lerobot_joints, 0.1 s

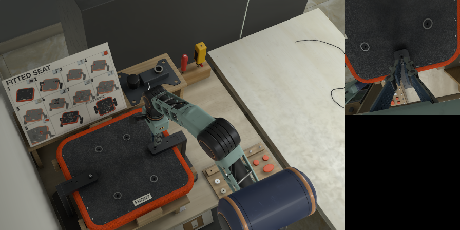R joints -29 30 -19 97 11 55 96, 521 128 309, 0 0 -100, 100 0 0, 9. Torso joints 409. Base. Camera -265 526 1865, 46 -27 -84, -47 -88 3
{"j1.pos": -29.3, "j2.pos": 29.8, "j3.pos": -19.4, "j4.pos": 96.8, "j5.pos": 11.4, "j6.pos": 55.4, "j7.pos": 95.6, "grip.pos": 7, "t1.pos": 409.5, "forward.pos": 0.0, "left.pos": 0.0, "turn_left.pos": 0.0}

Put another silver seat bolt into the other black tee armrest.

{"j1.pos": -29.4, "j2.pos": 30.3, "j3.pos": -19.3, "j4.pos": 97.0, "j5.pos": 11.6, "j6.pos": 54.7, "j7.pos": 95.6, "grip.pos": 0, "t1.pos": 409.5, "forward.pos": 0.1, "left.pos": -0.2, "turn_left.pos": 0.0}
